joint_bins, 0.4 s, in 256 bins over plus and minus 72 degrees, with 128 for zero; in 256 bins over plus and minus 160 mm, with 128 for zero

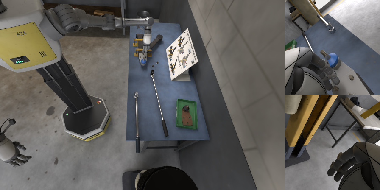R joints 43 69 -87 134 8 -62 90, 485 -226 194, 0 0 -100, 99 17 0, 43, tips 14 21 134, 25 81 135, 7 80 136, -11 81 131. L joints -40 43 63 66 90 -95 -97, -30 774 136, -1 0 -100, -89 45 1, 24, tips 15 -31 134, 26 -72 136, 6 -70 135, -11 -45 66. Torso joints 922. Base. Camera 826 250 1025, -42 28 -87, 45 89 7

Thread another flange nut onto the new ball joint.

128 128 128 128 128 128 128 106 128 128 128 128 128 128 128 128 128 128 128 128 131 107 131 162 97 166 210 58 128 128 128 128 128 128 128 128 128 128 129 131 128 128 128 128
